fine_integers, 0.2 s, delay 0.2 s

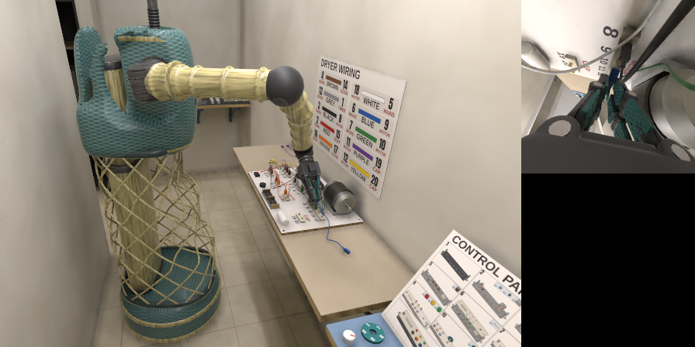R 707 -289 923, 19 -75 -64, 97 24 0, 11. Base. Camera 442 -1426 1589, 3 89 -45, 100 -2 3
70667,-28866,92311,14565,18604,-6804,1131,0,0,0

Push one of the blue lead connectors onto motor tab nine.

70671,-28523,91582,14566,18605,-6797,901,-3,0,-1
